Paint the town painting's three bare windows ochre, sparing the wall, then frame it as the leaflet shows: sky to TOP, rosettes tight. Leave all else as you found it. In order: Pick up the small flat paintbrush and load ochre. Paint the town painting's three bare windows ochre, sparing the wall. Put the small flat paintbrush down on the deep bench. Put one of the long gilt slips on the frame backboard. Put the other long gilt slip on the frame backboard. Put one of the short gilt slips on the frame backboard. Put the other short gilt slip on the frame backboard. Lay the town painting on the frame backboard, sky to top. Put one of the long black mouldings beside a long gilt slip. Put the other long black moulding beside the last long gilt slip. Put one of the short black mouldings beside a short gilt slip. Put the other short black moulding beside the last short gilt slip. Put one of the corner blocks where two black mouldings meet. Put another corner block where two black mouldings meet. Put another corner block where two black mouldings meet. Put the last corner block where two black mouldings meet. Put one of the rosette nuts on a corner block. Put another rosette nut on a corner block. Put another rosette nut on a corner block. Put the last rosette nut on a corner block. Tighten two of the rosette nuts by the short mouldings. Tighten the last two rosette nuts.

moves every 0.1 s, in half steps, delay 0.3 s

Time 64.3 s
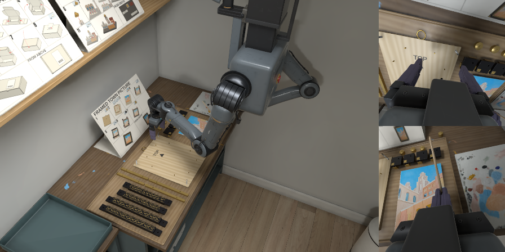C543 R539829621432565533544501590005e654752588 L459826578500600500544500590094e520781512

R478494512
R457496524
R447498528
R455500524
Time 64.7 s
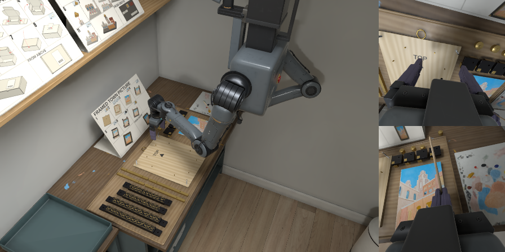C543 R540829621432566533544501590005e655751588 L459826578500600500544500590094e520781512

R475502515
R493504506
R500506500
R500506500
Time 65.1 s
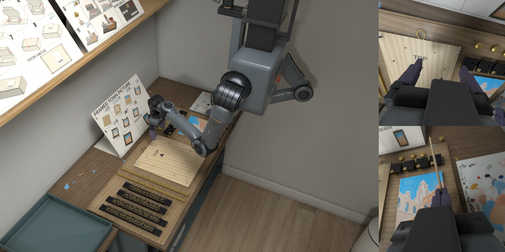C543 R529829626432566533544501590005e649758590 L459826578500600500544500590094e520781512

R504502499
R510502497
R513502495
R513504495
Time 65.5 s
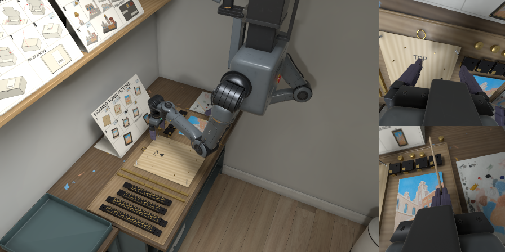C543 R529829626432566532544501590005e648760590 L459826578500600500544500590094e520781512

R513504495
R513504495
R514504492
R514504492
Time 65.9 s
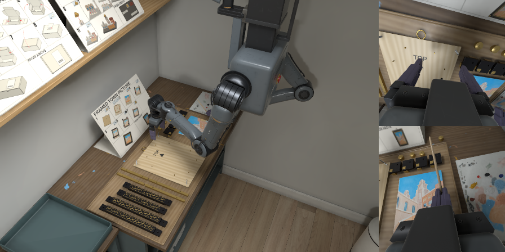C543 R531829626432565533544501590005e649758590 L459826578500600500544500590094e520781512

R514504492
R513504493
R513504493
R514504492
